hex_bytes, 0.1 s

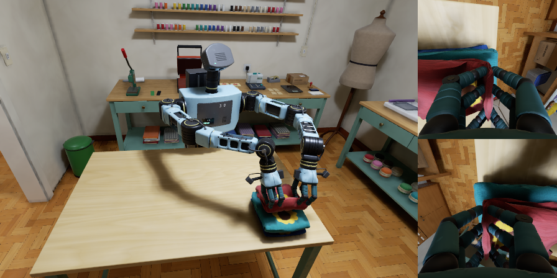R 270 650 597, 22 91 -35, -12 38 92, 3, tips 18 -12 129, 19 7 127, -19 7 128, -19 -12 130. L 386 650 612, -7 92 -39, 12 -38 -92, 3, tips 18 12 129, 19 -7 127, -19 -8 128, -19 11 129. Base. Camera 788, 2 53 85, 100 -4 0

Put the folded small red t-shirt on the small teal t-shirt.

8127E68308137F8801FFF80080080080080080080080080080080080080880E8337ED81A7EFFFF800800800800800800800800800800800800800800800
